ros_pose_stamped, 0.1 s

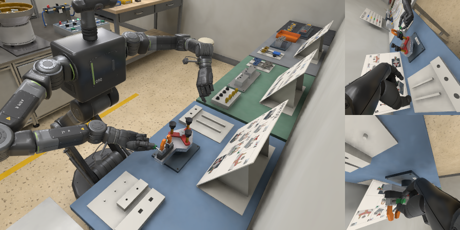R 466 -117 957, 90 38 23, 0 53 -85, 2, tips 15 35 124, 16 60 125, 7 45 62, -10 42 56, -22 42 51. L 489 262 1005, 41 11 -91, -26 97 0, 29, tips 15 -16 125, 15 -77 125, 7 -43 74, -10 -40 66, -22 -39 59. Base. Camera 847 -593 1613, -42 66 -63, 81 58 7
right_pose: {position: {x: 0.4664, y: -0.1172, z: 0.9566}, orientation: {x: -0.412, y: 0.461, z: -0.255, w: 0.743}}
right_gripper: {position: 0.0023}
right_thumb: {thumb_x: 0.0150, thumb_y: 0.0355, thumb_z: 0.1243}
right_index: {index_x: 0.0155, index_y: 0.0603, index_z: 0.1252}
right_middle: {middle_x: 0.0069, middle_y: 0.0452, middle_z: 0.0622}
right_ring: {ring_x: -0.0097, ring_y: 0.0425, ring_z: 0.0560}
right_little: {little_x: -0.0219, little_y: 0.0417, little_z: 0.0511}
left_pose: {position: {x: 0.4891, y: 0.2622, z: 1.0047}, orientation: {x: -0.126, y: 0.968, z: 0.028, w: 0.214}}
left_gripper: {position: 0.0293}
left_thumb: {thumb_x: 0.0151, thumb_y: -0.0161, thumb_z: 0.1246}
left_index: {index_x: 0.0151, index_y: -0.0775, index_z: 0.1253}
left_middle: {middle_x: 0.0065, middle_y: -0.0435, middle_z: 0.0743}
left_ring: {ring_x: -0.0101, ring_y: -0.0402, ring_z: 0.0662}
left_little: {little_x: -0.0217, little_y: -0.0391, little_z: 0.0591}
base: {forward: 0.0000, left: 0.0000, turn_left: 0.000}

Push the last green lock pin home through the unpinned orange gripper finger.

right_pose: {position: {x: 0.4759, y: -0.1173, z: 0.9568}, orientation: {x: -0.413, y: 0.461, z: -0.255, w: 0.743}}
right_gripper: {position: 0.0000}
right_thumb: {thumb_x: 0.0171, thumb_y: 0.0540, thumb_z: 0.1175}
right_index: {index_x: 0.0185, index_y: 0.0424, index_z: 0.1182}
right_ring: {ring_x: -0.0098, ring_y: 0.0427, ring_z: 0.0558}
right_little: {little_x: -0.0215, little_y: 0.0412, little_z: 0.0518}
left_pose: {position: {x: 0.4892, y: 0.2623, z: 1.0047}, orientation: {x: -0.126, y: 0.968, z: 0.028, w: 0.214}}
left_gripper: {position: 0.0296}
left_thumb: {thumb_x: 0.0153, thumb_y: -0.0160, thumb_z: 0.1246}
left_index: {index_x: 0.0152, index_y: -0.0776, index_z: 0.1246}
left_middle: {middle_x: 0.0065, middle_y: -0.0441, middle_z: 0.0745}
left_ring: {ring_x: -0.0103, ring_y: -0.0396, ring_z: 0.0658}
left_little: {little_x: -0.0214, little_y: -0.0393, little_z: 0.0586}
